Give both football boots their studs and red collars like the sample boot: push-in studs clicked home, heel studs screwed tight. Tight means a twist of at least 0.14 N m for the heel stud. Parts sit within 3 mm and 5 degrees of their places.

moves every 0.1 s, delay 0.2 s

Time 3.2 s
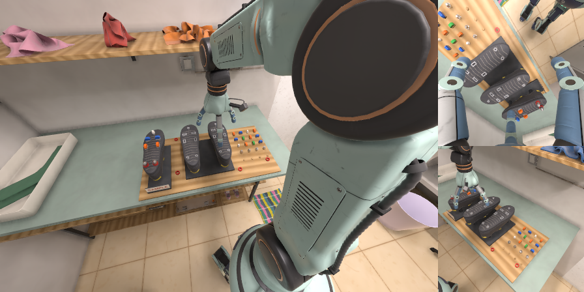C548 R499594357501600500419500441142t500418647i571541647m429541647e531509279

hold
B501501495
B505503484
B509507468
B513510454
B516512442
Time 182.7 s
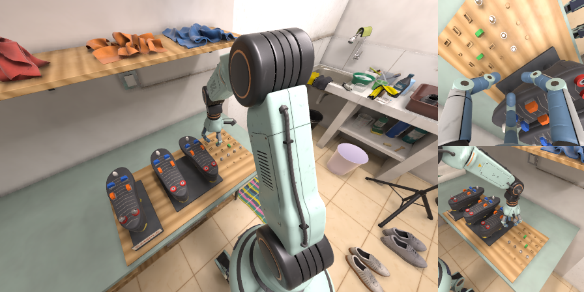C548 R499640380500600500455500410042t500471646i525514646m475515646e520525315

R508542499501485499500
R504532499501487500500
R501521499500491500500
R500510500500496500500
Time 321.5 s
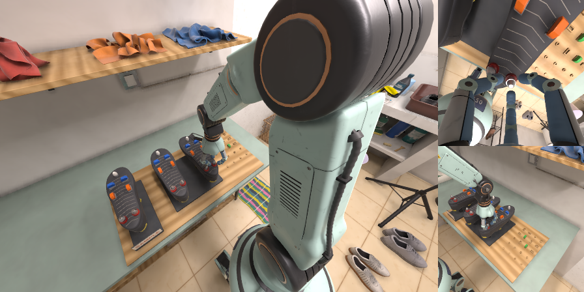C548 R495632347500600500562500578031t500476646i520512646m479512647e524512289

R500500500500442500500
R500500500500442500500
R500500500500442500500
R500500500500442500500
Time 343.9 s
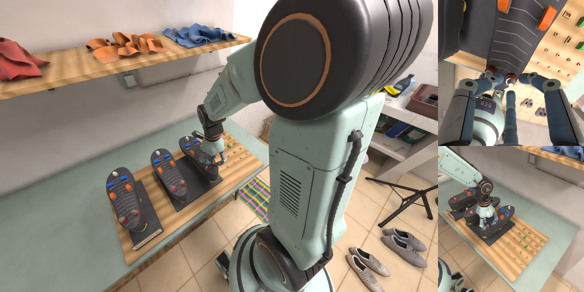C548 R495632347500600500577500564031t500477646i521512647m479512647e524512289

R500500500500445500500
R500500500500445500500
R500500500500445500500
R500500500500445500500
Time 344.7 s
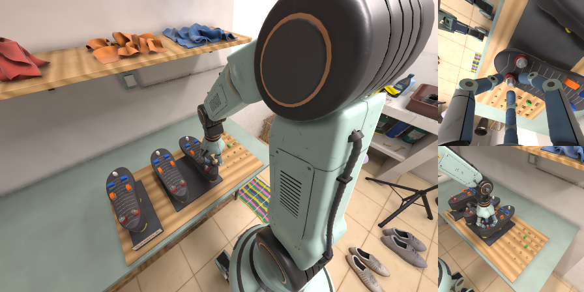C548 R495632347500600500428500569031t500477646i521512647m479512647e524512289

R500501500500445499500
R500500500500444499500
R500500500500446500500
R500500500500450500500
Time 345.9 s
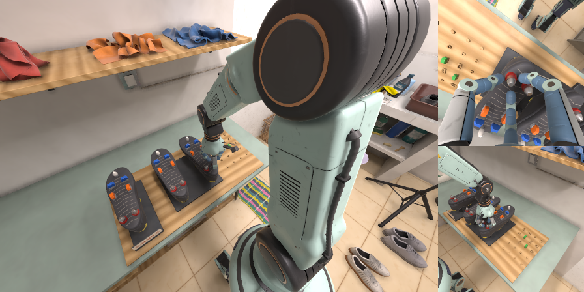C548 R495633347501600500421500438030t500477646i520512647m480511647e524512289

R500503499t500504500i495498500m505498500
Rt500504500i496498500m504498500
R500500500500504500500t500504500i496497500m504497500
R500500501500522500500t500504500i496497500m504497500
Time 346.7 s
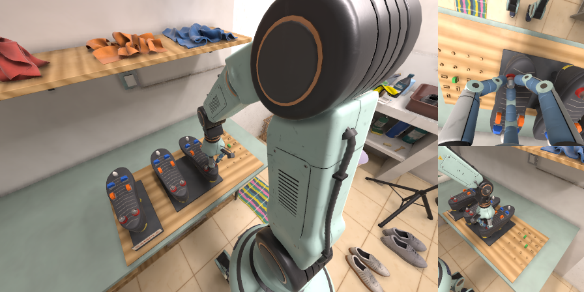C548 R495634347500600500401500487015t500483647i514507648m487508648e524512290

R500500500500552500500t500513494i484492490
R500500500500552500500
R500500500500553500500i485493492
R500502500500552500500t500506498i494498498m508495496
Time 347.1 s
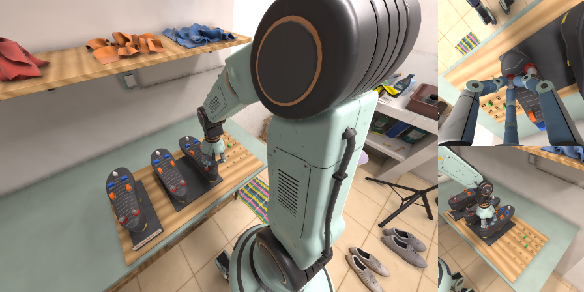C548 R495634347500600500421500562008t500487645i510505644m490506645e524512290

R500503499499552500500t500506497i492496496m509495495
R500503499499552500500t500508496i491495495m510494494
R500503500500553500500i490494494m511493494
R500503499500553500500t500509496i488494494m512493493
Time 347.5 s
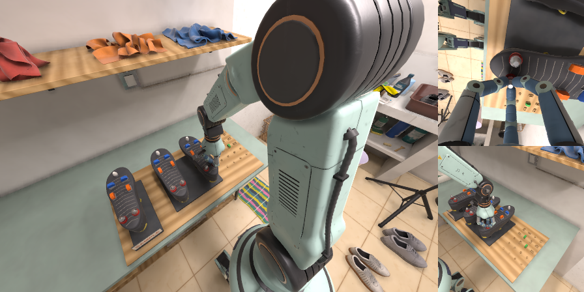C548 R495633347500600500488500599008t500487645i510505644m490506645e524512290

R500503499499551500500t500510495i487494493m513492492
R500503500499543500500
R500503500500535500500
R500503499500532500500
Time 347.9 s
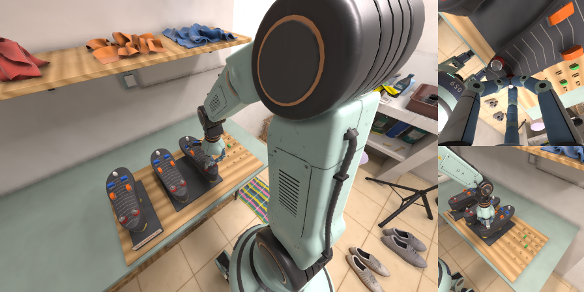C548 R495633347500600500559500581008t500488645i511502644m492509645e524512290

R500503499499531500500
R500503500499531500500
R500503499500530500500
R500500500500490500500
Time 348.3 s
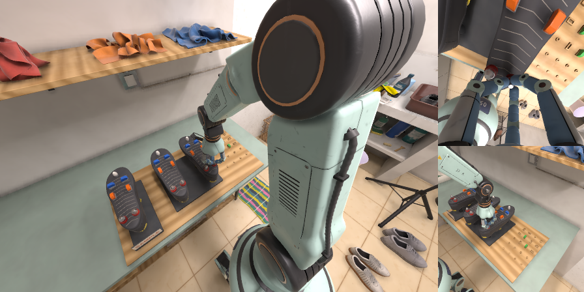C548 R495633347500600500589500545009t500488645i512500644m493512645e524512290

hold
hold
hold
hold
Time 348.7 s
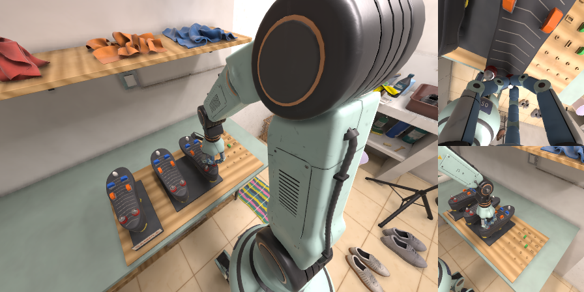C548 R495633347500600500585500552008t500488645i511501644m493511645e524512290

R500500499t500508496i488497493m511490492
R500499499t500501498i495501497m503494496
Rt500492501i505507501m493500500
R500498500t500488502i510510502m487501502
R500496500t500489502i511511502m487503502
R500495500t500494501i507507502m491502502
R500491500i502503501
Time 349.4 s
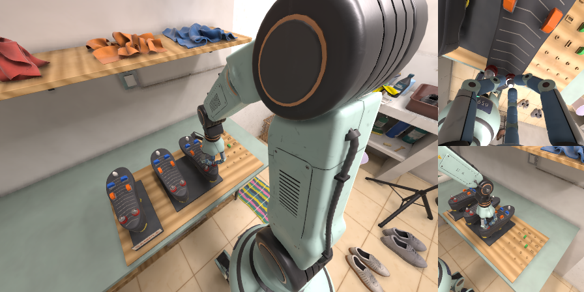C548 R495632347500600500585500552027t500478646i519509646m483512646e524512289

R500486500m499499500
R500484500
R500486500
R500489500
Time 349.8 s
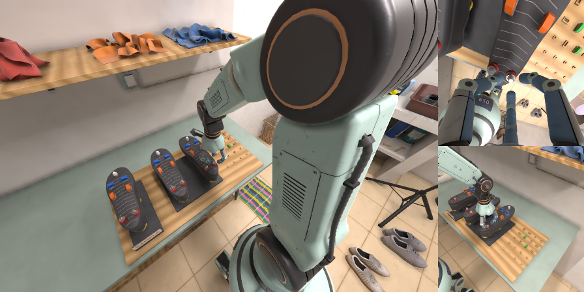C548 R495627347500600500585500552032t500476646i521512647m479512647e526511286

R500492500
hold
hold
hold
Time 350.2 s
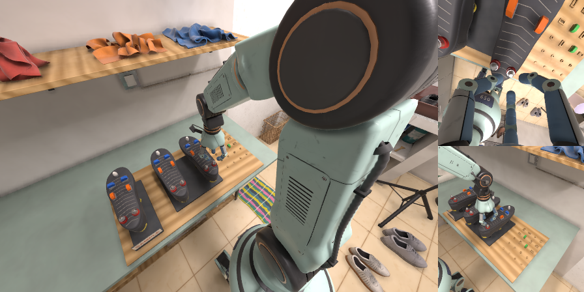C548 R495623347500600500585500552032t500476646i521512647m479512647e527510284

Rt500497501i502501501m498502501
Rt500484505i514508504m486508504
Rt500466505i532519504m468519504
Rt500451500i543525500m457525500
Rt500462496i537521496m463521496
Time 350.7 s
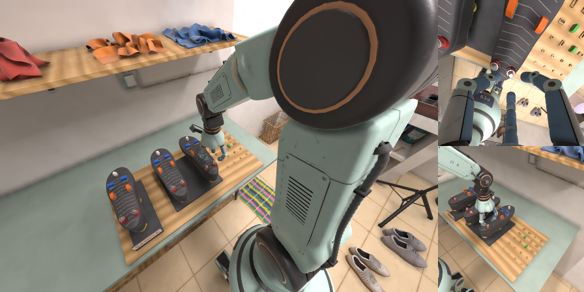C548 R495623347500600500585500552063t500459651i534520651m466520651e527510284

Rt500475495
Rt500490497
hold
hold
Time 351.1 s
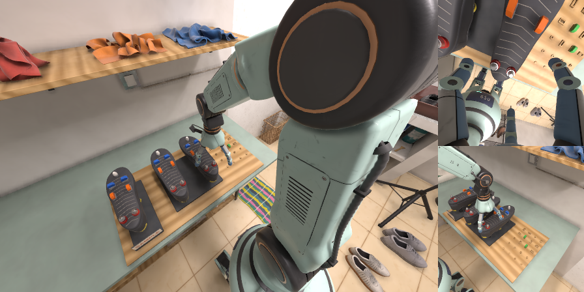C548 R495624347500600500585500552142t500419647i570540647m431540647e527510284

hold
R499498499500498500500t500512500i490495500m510494500
R497496498500495500500
R492495494500493500500t500511499i491495499m509495499
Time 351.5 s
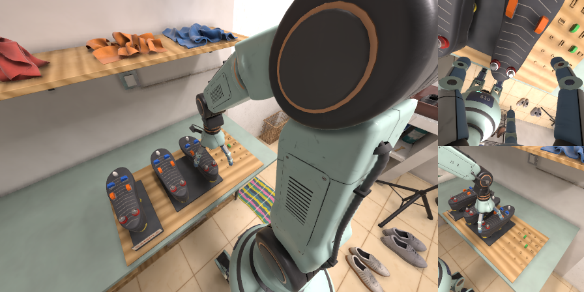C548 R494623347500600500585500553142t500421647i568539647m432539647e527510284

R487496490500493500500t500507499i492495499m509495499
R482498486500492500500t500506500i491495500m510495500
R478499484500491500500t500505500i490494500m510494500
R476500482500490500500t500506500i490494500m511494500
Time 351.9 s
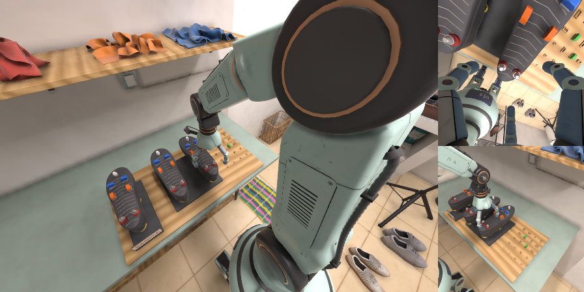C548 R489622343500600500578500562112t500434647i555532647m445532647e527510282

R476501482500490501500t500507500i491494500m510494500
R476501482500489501500t500508500i490494500m510494500
R476502482499489500500t500508500i490494498m510494496
R476503482499489500500t500508500i490494494m510494492
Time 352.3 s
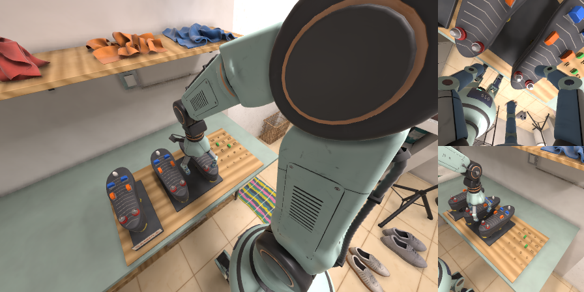C548 R478622335500600501567499574089t500442647i544525647m457525647e526510281

R476503482500489501500t500509500i490494490m512493487
R477503482500489501500t500509499i489494488m510494490
R477505482499490501500t500512493i491495491m504498494
R477507483499490500500t500512490i497498496m503498498
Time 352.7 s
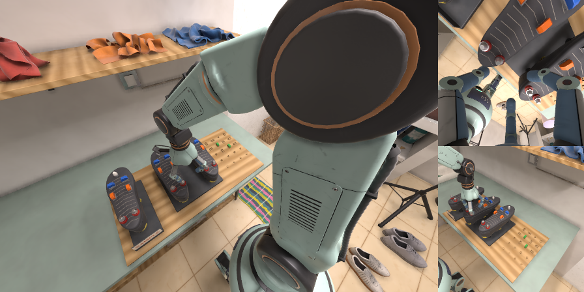C548 R468623327500600501554499584060t500453647i530517637m472516635e522510282

R478509483500490500500t500512488i498499499
R479512484500491501500t500511493i496498498m504498498
R482514487499493501500t500511498i486492493m513492493
R488514491499494500500t500498502i500500499m500501500
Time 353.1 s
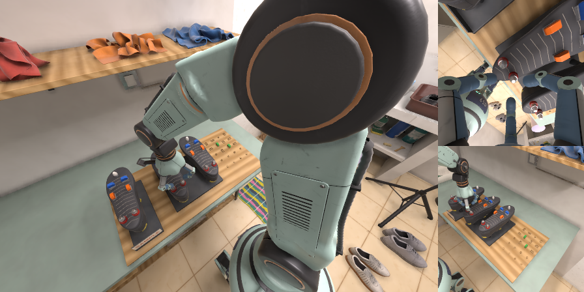C548 R458627320500600501541499591043t500469634i525514633m475514633e517512283

R493513495500495501500t500498499i503502502m497502502
R497509498500497501500t500498497
R499505499
Rt500501499
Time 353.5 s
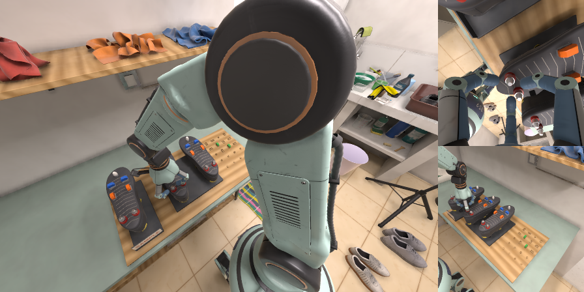C548 R454633317500600500534500594041t500470634i524514632m476514632e512514285

hold
hold
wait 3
R501505499t500506500i495497500m504497500
R501510499
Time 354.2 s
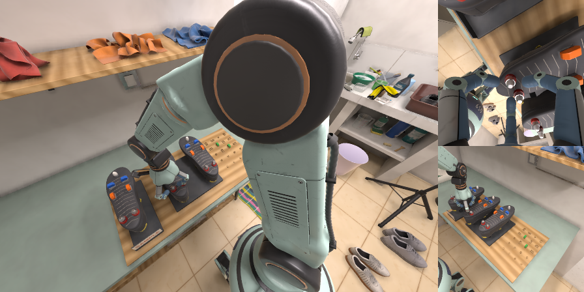C548 R454633317500600500534500594041t500471633i524514633m475515633e512514285

R501510499m504497500
R500508500t500503500i495497500m505497500
R500506500t500503500i495497500m505498500
Ri495497500m505498500
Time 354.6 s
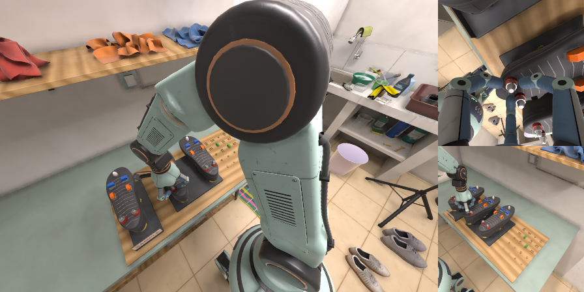C548 R454637317500600500534500594030t500477633i519511633m480511633e510515286

R500501500t500503500i495497500m505497500
Rt500504500i495497500m505497500
Rt500504500i495497500m505497500
Rt500504500i500500499m500500499
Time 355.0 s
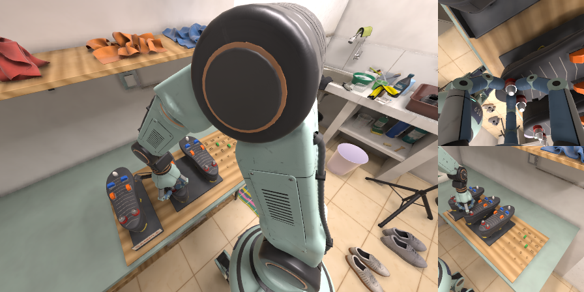C548 R454638317500600500534500594019t500481633i514508633m485509633e509515286

Rt500504500m500500499
R500501499500501500500t500505500
R500500500500504500500t500507495i487493492m512493492
R500500500500508500500t500513489i478487482m521487482
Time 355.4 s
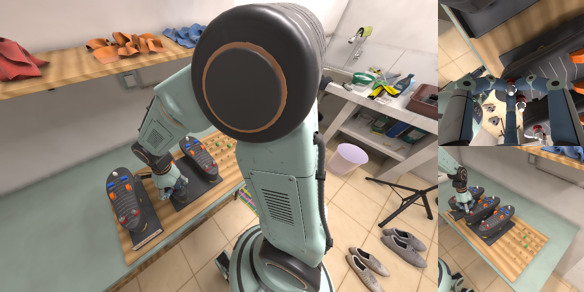C548 R454638317500600500534500594016t500485633i514508633m485509633e509515286

R500500500500510500500t500513489i478487482m521487482
R500500500500511500500t500514489i477488481m521487482
R500500500500511500500t500516487i475487478m523486479
R499500500500511500500t500518484i472487474m525485475
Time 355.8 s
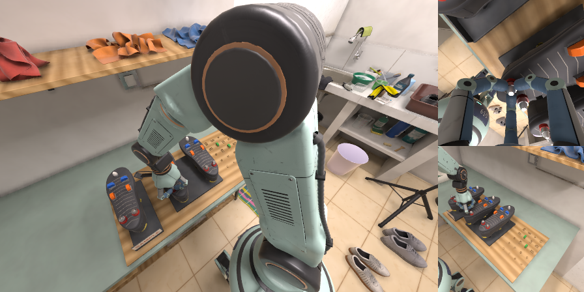C548 R454638317500600500547500588013t500486632i514506632m488508632e509515286

R499500500500510500500t500519484i471487473m525484474
R499500500500510500500i470487472
R499500500500511500500
R500500500500511500500
